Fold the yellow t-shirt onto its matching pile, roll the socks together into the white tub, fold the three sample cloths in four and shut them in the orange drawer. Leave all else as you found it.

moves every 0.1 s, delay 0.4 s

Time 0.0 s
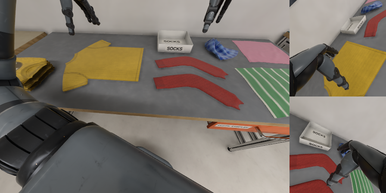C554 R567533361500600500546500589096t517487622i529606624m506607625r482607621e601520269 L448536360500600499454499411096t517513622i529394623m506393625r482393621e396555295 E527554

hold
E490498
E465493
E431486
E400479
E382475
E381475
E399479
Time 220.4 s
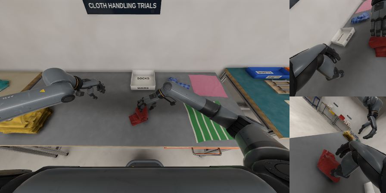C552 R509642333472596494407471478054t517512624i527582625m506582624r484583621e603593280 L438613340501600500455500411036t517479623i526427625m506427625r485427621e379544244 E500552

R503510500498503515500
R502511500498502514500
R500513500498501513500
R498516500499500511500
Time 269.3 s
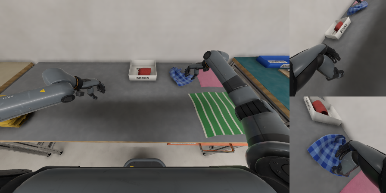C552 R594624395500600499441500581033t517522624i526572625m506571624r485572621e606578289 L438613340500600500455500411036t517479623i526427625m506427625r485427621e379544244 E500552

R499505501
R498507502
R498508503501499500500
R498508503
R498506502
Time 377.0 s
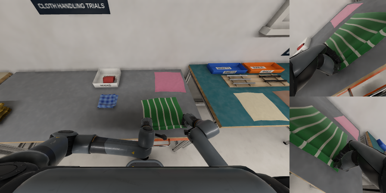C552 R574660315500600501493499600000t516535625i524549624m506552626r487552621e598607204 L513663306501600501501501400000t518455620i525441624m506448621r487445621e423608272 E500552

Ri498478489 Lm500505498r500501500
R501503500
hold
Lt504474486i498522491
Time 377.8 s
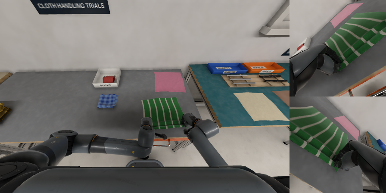C552 R574660315500600501493499600000t516539624i524551625m506554625r487547621e598607204 L513662307501600501500501400000t517454620i525441625m506449622r487448621e423608272 E500552

R501485501 L500485501
R501483500498500500500 L500482500498500500500m500506498
R501482499497500499500 L499482500498500500500
R500481500497500499500 L499481501497500500500r500501500
R500481501497500500500 L499481503497500500500i498524490e500495508
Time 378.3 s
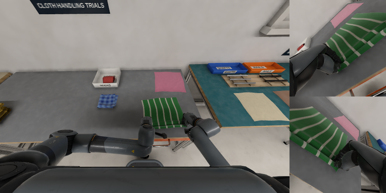C552 R574658314500600499493501600000t516540624i524551625m506554625r487547621e599607203 L513660306500600499501499400000t517454621i525441625m506449622r487449621e423608272 E500552

R500480502496500500500 L499480504496500500500m500505497r500501500
R500477504496500499500 L499477505496500501500t505475486i498525489r500501500
R500475506495500499500 L499475506495500501500i498525489m500506497
R500476508494500500500 L499476508494500500500
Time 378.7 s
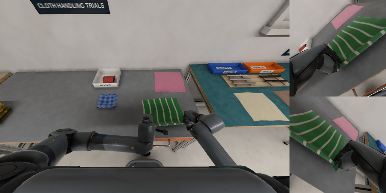C552 R574650314501600496493504600000t516540624i524551625m506554625r487547621e601606206 L513652307500600496501496400000t516452620i525440625m506451622r487450621e423607273 E500552

R499478511494500500500 L500478511494501499500r500501500
R499484513493500500500 L500484514494500500500
R500490512493500499500 L499490512494500500500
Lr500497500
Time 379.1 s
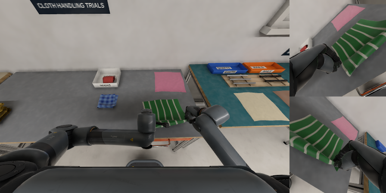C552 R574640316501599489493511599000t515540624i524551625m506554625r487547621e605607212 L512642309500599489501489401000t517449619i524445625m506450623r487451621e423605277 E500552

hold
L500500499
Lt504482489i499518492m500506497
Lt502489494i499514495m500504499
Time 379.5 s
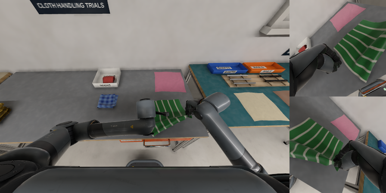C552 R574634320502598480493520598000t515541624i524551625m506554625r487547621e607608225 L512636314500598480500480402000t517449619i524445625m506450623r487451621e425604279 E500552

Lt501496497i499509497m500501500
Lt500504500i500504499m500499501
Rt507538480 Lt499509502i500501500m500497502
Li500500501m500496502
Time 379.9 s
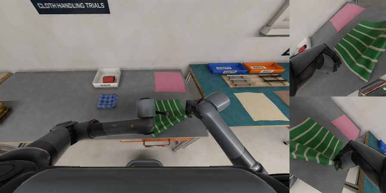C552 R574634320502598480493520598000t515541624i524551625m506554625r487547621e608608226 L512636314500598480500480402000t517449619i524444625m506450623r487448621e425604280 E500552

hold
Ri498476488 Li500501500
Lt500496499i500504498m500501500
Lt502481492i499512494m500506497
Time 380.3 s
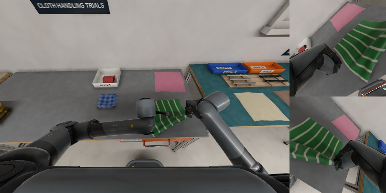C552 R574634320502598480493520598000t515541624i524551625m506554625r487547621e608608226 L512636314500598480500480402000t517454620i524444625m506449624r487448621e425604280 E500552

Lt505470484i499518490m500510495
Lt504475486i499515492m500509495
Lt503485492i499510495m500506497
Lt502493496i500506498m500504498
